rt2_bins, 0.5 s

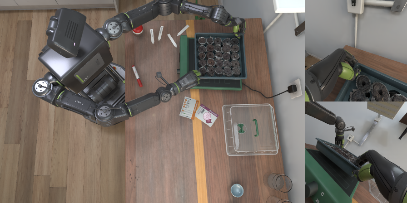R 506 369 107, 19 70 -69, 22 65 73, 2, tips 14 37 123, 21 58 125, 6 51 125, -10 43 56, -22 42 51. L 531 714 101, 61 -7 -79, -8 -100 2, 0, tips 16 -38 122, 21 -51 124, 5 -47 122, -13 -48 121, -27 -50 109. Camera 602 -76 1228, -14 16 -98, 73 69 0

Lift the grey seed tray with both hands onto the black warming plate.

0 127 134 123 128 129 130 255 127 128 128 128 128 128 128 128 128 128 128 128 128 128 128 125 134 123 127 128 129 255 128 128 128 128 127 130 128 128 128 128 128 128 128 128 128
